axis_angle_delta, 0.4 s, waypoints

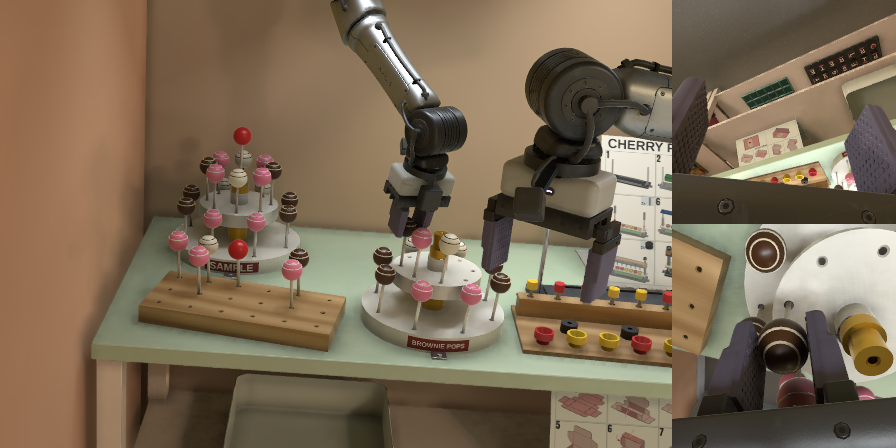R 89 -340 169, -5 -22 -97, -86 50 -6, 30. L 561 100 366, 0 0 -100, 0 -100 0, 94. Base. Camera 1417 456 724, -77 -54 -34, -60 80 8

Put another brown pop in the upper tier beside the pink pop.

right position: 0.0 0.0 0.0; gripper: 4.0
